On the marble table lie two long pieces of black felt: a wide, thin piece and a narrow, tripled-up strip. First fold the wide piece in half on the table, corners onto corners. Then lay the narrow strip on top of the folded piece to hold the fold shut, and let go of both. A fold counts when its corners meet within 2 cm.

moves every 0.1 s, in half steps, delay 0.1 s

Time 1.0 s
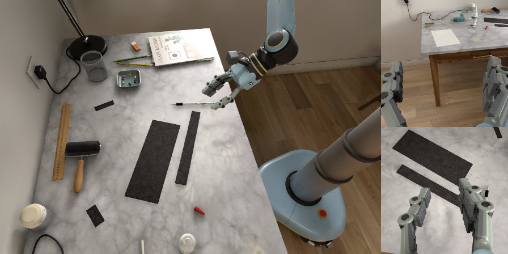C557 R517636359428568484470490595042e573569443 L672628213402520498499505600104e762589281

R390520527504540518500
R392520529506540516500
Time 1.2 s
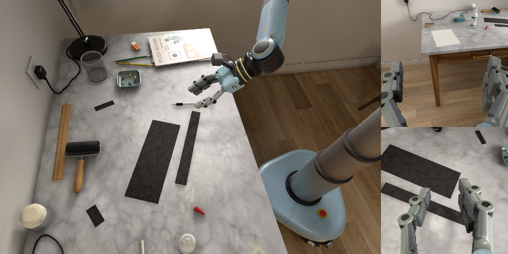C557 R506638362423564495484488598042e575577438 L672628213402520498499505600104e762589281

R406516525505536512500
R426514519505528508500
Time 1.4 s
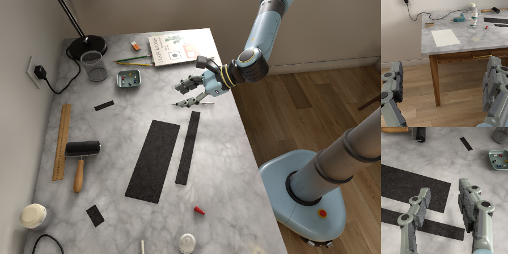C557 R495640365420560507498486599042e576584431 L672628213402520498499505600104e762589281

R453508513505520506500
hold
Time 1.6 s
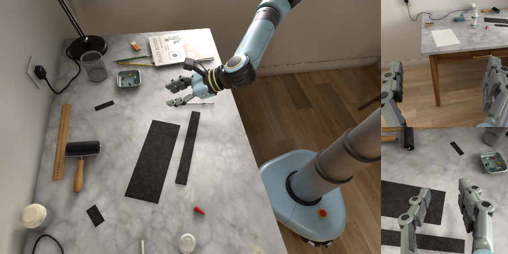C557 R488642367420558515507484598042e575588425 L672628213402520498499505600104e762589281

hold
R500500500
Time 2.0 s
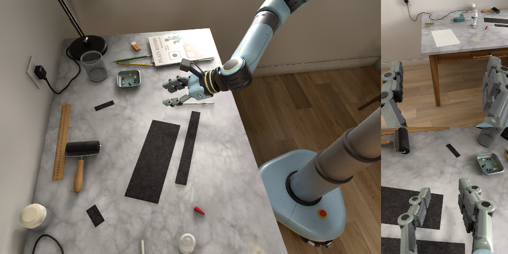C557 R487642367420557518510483598042e575590422 L672628213402520498499505600104e762589281

R500504500 L500504500
R502516500e498516502 L500516500e500518500
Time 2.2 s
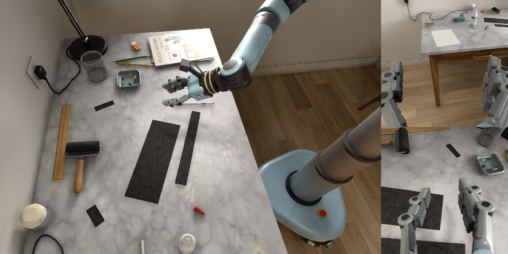C557 R487642367420557518510483598042e575590422 L672628213402520498499505600104e762589281

R502534500e498532504 L500534500e502536500
R500550500e498546502 L500550502e500548500
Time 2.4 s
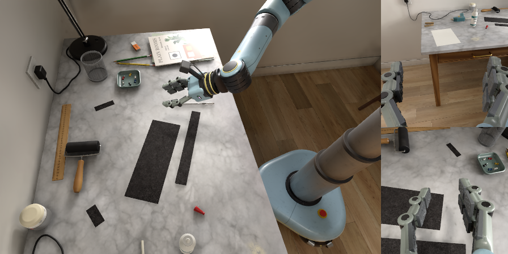C557 R487644367420557517510483598042e575592422 L672631213402520498499505600104e762590281

R498556500e504550498 L500556500e494550501
R500552500e502548498 L500552500e494548501
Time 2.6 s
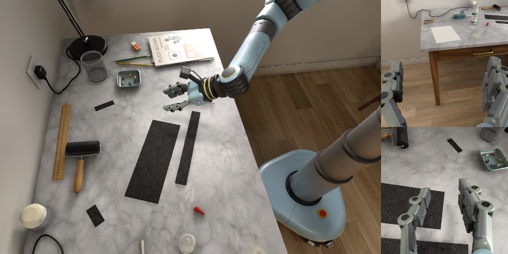C557 R487650367420557517510483598042e575596422 L672636213402520498499505600104e762595281

R502546500e500544500 L500548500e498546500
R502542500e498540502 L500542502e502542500
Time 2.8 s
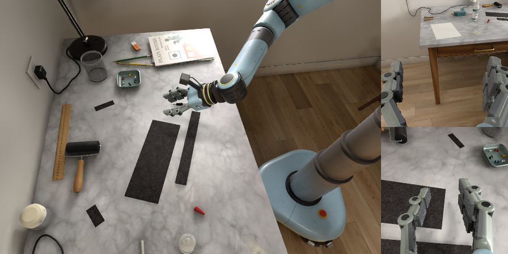C557 R487655367420557517509483598042e576602421 L672642213402520498499505600104e761601281

R500538502e496538504 L500538502e506540499
R500526500e491528509 L500524500e510530497
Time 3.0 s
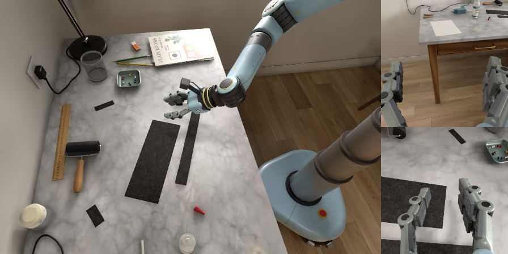C557 R487659367420557517510483598042e576606421 L672645213402520498499505600104e761605281

R500510500
hold
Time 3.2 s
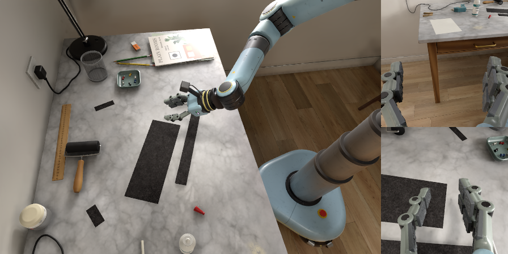C557 R487662367420557517510484598042e575609422 L672648213402520498499505600104e762609281

hold
hold
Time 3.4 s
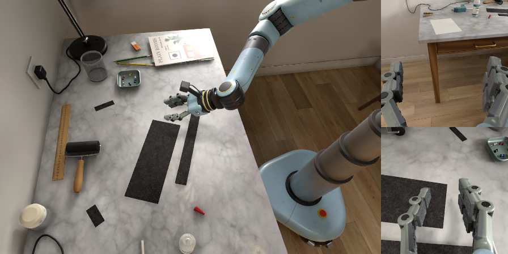C557 R487662367420557517510483598042e574610422 L672648213402520498499505600104e763609280

hold
R487518487504496500500
R474538476508494497500
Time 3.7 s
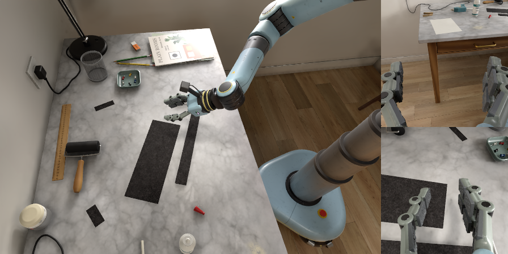C557 R487662367420557518510483598042e575610422 L672648213402520498499505600104e762609281

R471558473510494497500
R478568478508494499500
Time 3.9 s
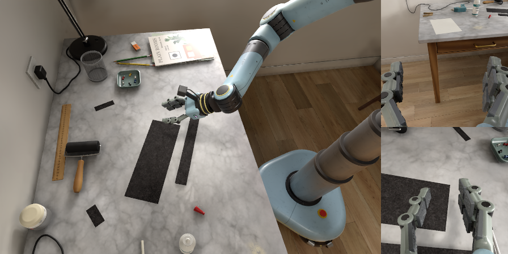C557 R485665365420557517507481598042e576613418 L672648213402520498499505600104e762609281

R489566487504496500500
R498552496
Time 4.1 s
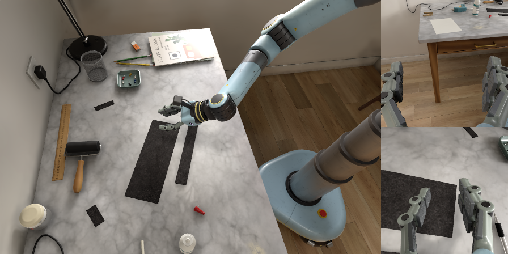C557 R483670363420557518506478597042e577617411 L672648213402520498499505600104e762609281

R500532498
R502520500
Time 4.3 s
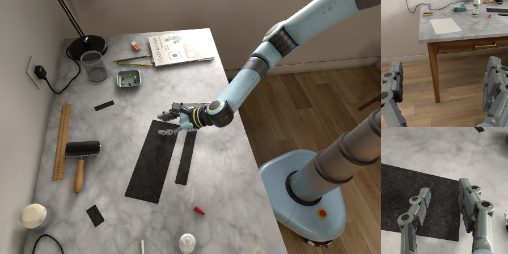C557 R482678362420557518505477597042e578619407 L672648213402520498499505600104e762609281

hold
hold
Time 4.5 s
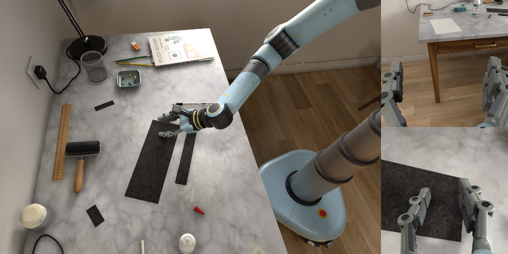C557 R482680362420557517505477597042e579620406 L672648213402520498499505600104e762609281

R500500500
hold
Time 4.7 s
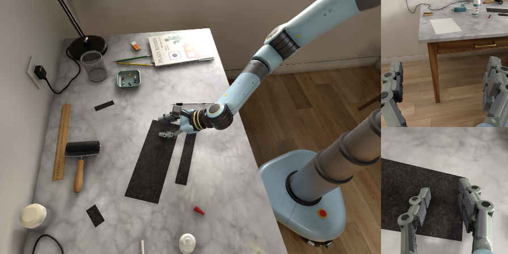C557 R482681362420557517505477597042e579620406 L672648213402520498499505600104e762609281

hold
R500502500
R500506500
R500508500
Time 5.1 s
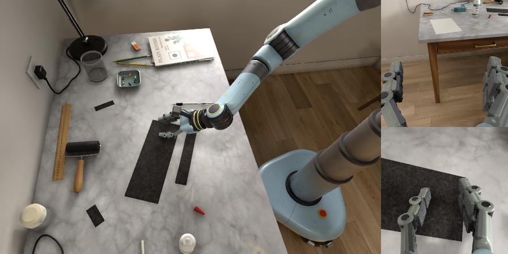C557 R482681362420557517505477597042e579620406 L672648213402520498499505600104e762609281

R500508500
R500508502
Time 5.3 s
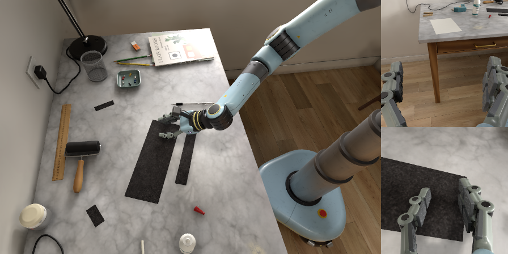C557 R482681362420557517505477597042e579620405 L672648213402520498499505600104e762609281

hold
hold
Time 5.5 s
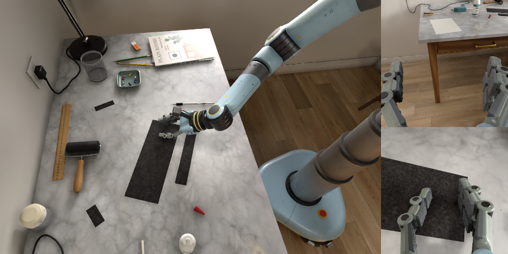C557 R482682361420557517505478597041e579621405 L672648213402520498499505600104e762609281

R500506504504498498490
R500508504510494497490
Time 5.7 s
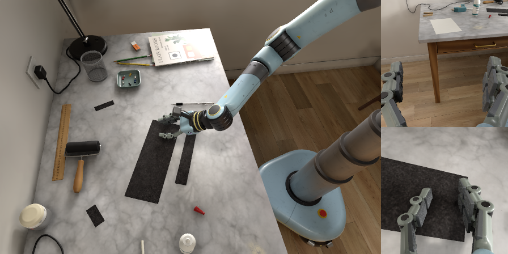C557 R482682361419557517505478597041e579621405 L672648213402520498499505600104e762609281

R500508504512494497490
R500508502508496497494
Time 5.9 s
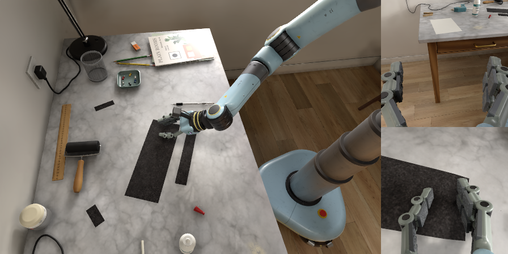C557 R482682361419557516503476597033e579621405 L672648213402520498499505600104e762609281

hold
hold
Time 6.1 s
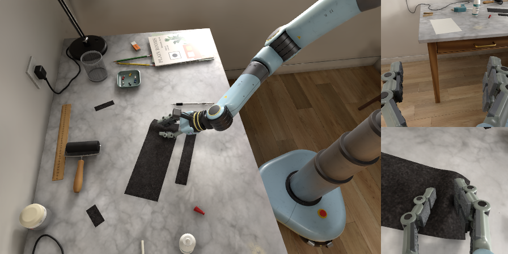C557 R482682361419557517501473596028e579621405 L672648213402520498499505600104e762609281

hold
R502508504
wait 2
R500508504502500498490
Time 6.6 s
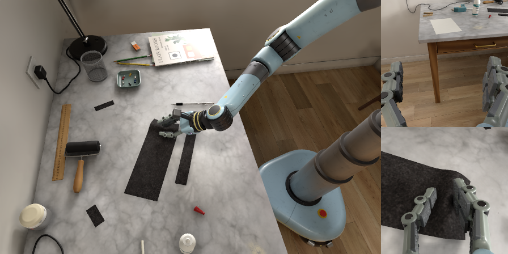C557 R482682361419557517501473596027e580621405 L672648213402520498499505600104e762609281

R500508502510496495490
R502508502514492495500
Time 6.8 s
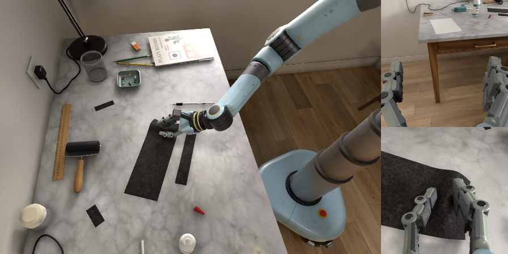C557 R482682361419556517500472596023e580621405 L672648213402520498499505600104e762609281

R502508500512492495500
hold
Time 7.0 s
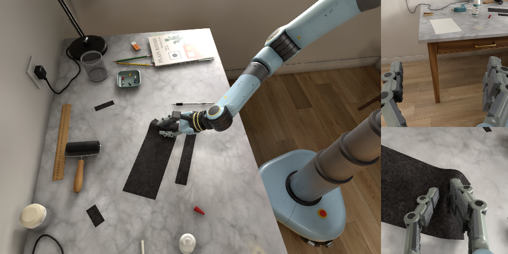C557 R482682361420557517497467594018e579621405 L672648213402520498499505600104e762609281

hold
hold
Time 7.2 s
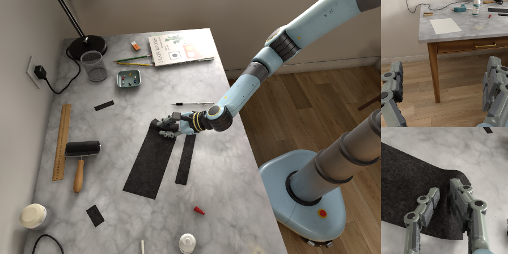C557 R482682361420557517495465594018e579621405 L672648213402520498499505600104e762609281

hold
hold
R500508504500500498492
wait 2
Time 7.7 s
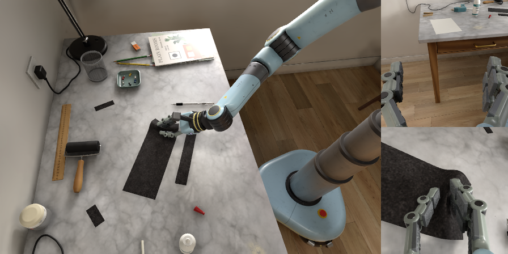C557 R482682361420557517495465594016e579621405 L672648213402520498499505600104e762609281

R502508502
hold
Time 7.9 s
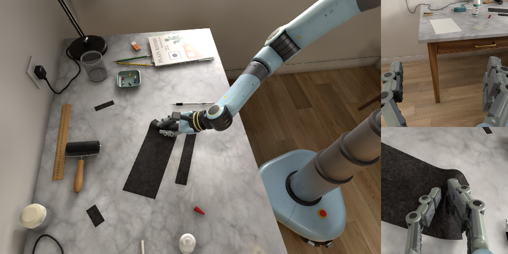C557 R482682361420557517495465594011e579621405 L672648213402520498499505600104e762609281

hold
R502502500498502498500
R502496500496504498500
R500482498494504501500
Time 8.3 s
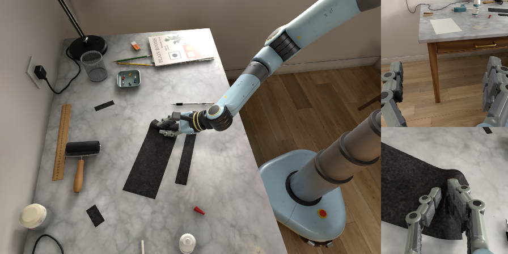C557 R482681361420557517495465594011e579621405 L672648213402520498499505600104e762609281

R497464494494506501500
R497446488492510501500
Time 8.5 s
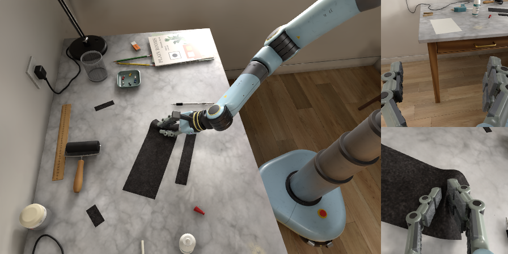C557 R482680361420558517497467594011e579620405 L672648213402520498499505600104e762609281

R494432480490512503500
R491422471488516503500
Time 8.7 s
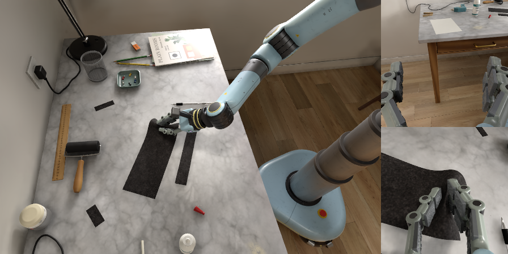C557 R482677360420558518499468595011e578619406 L672648213402520498499505600104e762609281

R490420459486520503500
R486424443486520503500
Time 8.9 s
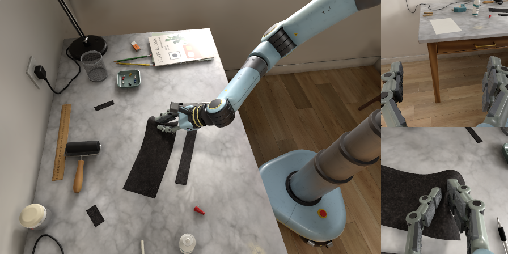C557 R481667357421558520505473596011e576618406 L672648213402520498499505600104e762609281

R483436431488520503500
R480458420492514503500
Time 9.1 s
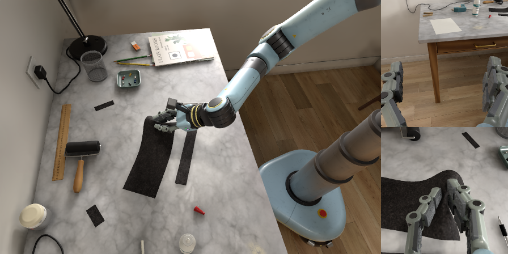C557 R480661354422558522511477597011e573619401 L672648213402520498499505600104e762609281

R479478412
R484492419
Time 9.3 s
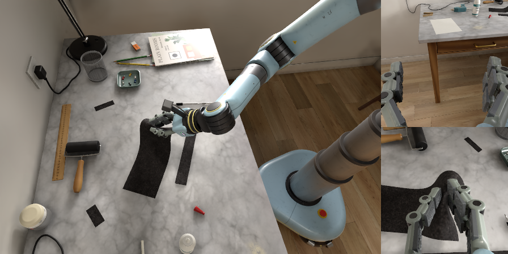C557 R478655346423558525517481597011e572620391 L672648213402520498499505600104e762609281

R488496437
R493500467
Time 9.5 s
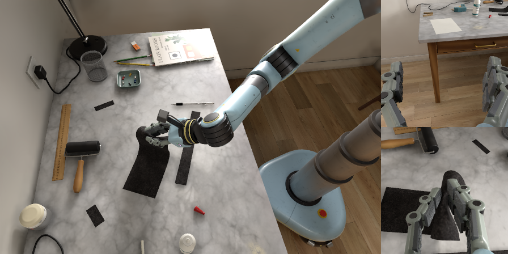C557 R475654335423558526519482597011e571621381 L672648213402520498499505600104e762609281

R497500488
R500500500498500500500
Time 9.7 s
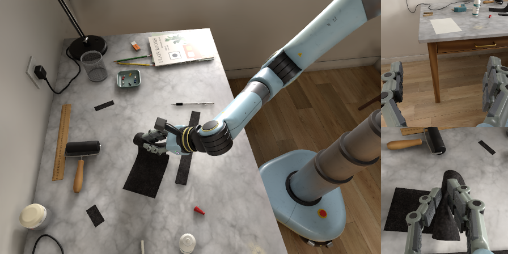C557 R475654331423558526519482597010e571621376 L672648213402520498499505600104e762609281

hold
hold
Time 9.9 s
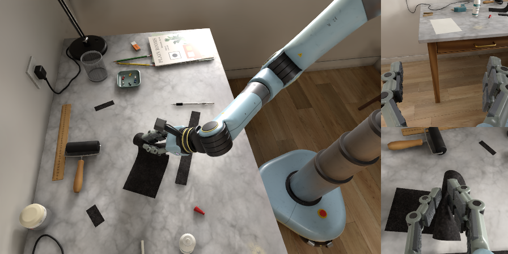C557 R475654331423558526519482597010e571621376 L672648213402520498499505600104e762609281

R497524494500506500500
R495548486502512502500
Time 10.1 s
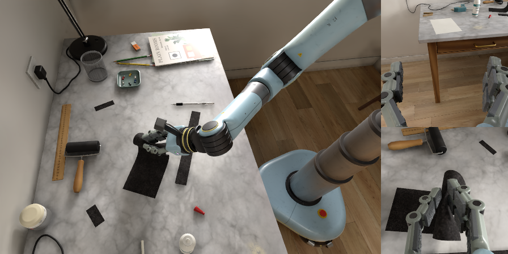C557 R475654331423558526519482597010e571621376 L672648213402520498499505600104e762609281

R492572475502510502500
R491578467
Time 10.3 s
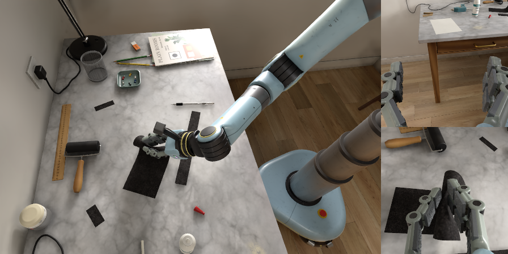C557 R474658330424558529523482596010e572621371 L672648213402520498499505600104e762609281

R493568469500502500500
R495546474
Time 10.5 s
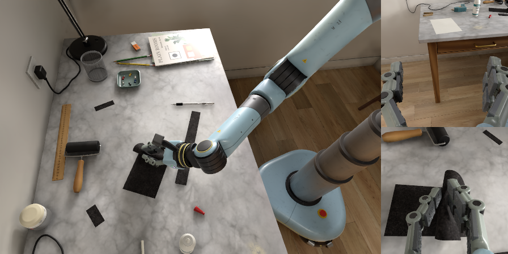C557 R473666326424557531525481595010e572619364 L672648213402520498499505600104e762609281

R497522486
hold
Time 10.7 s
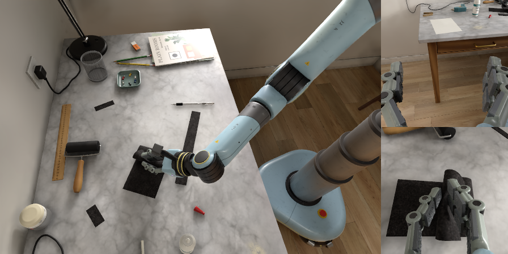C557 R472672324424557532525481595010e571618359 L672648213402520498499505600104e762609281

hold
hold
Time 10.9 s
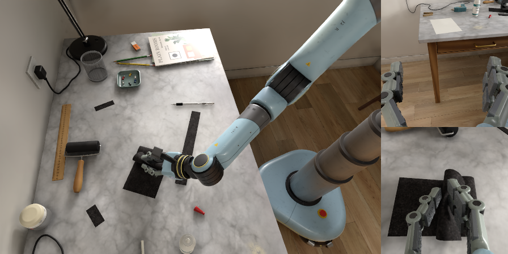C557 R472673323424557532525481595010e571617358 L672648213402520498499505600104e762609281

R497502492
R496504482
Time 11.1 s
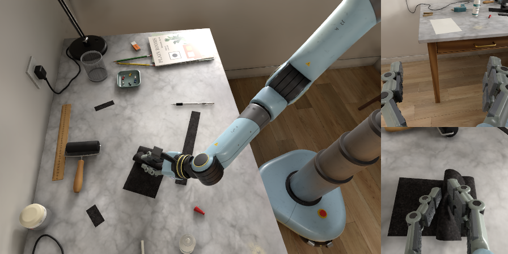C557 R472673323424557531525481595010e571617358 L672648213402520498499505600104e762609281

R494512477
R496520478500500498500
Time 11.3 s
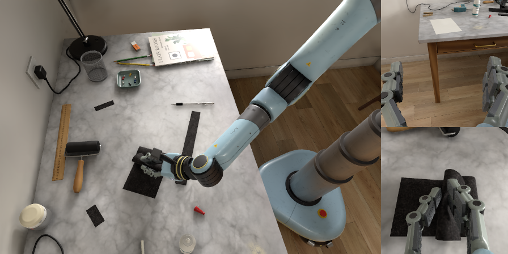C557 R472673322424557531525482595010e570616356 L672648213402520498499505600104e762609281

R496522484
R499516492
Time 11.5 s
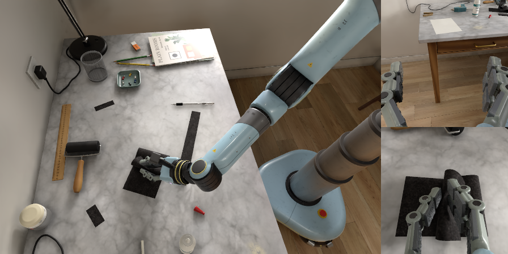C557 R471675319424557531525481595010e569614352 L672648213402520498499505600104e762609281

R500510498
hold
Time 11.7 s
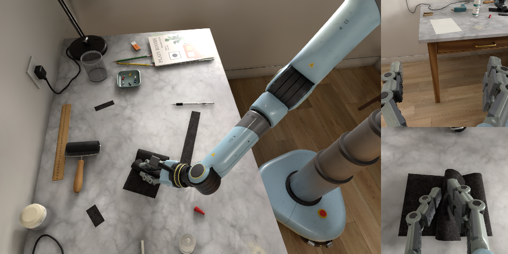C557 R471677318424558531525481595010e568613350 L672648213402520498499505600104e762609281

hold
hold
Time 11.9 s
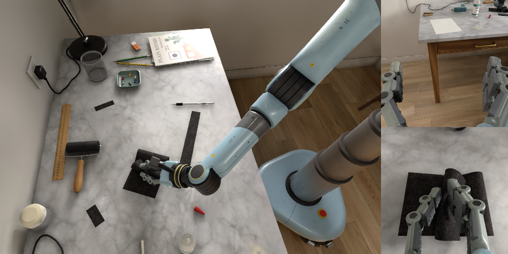C557 R471677318424558531525481595010e568612350 L672648213402520498499505600104e762609281

R500498502500500500532
hold
hold
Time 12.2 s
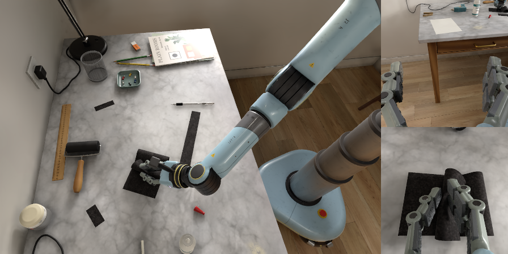C557 R471677318425558531525481595010e568612350 L672648213402520498499505600104e762609281

R500500500
hold
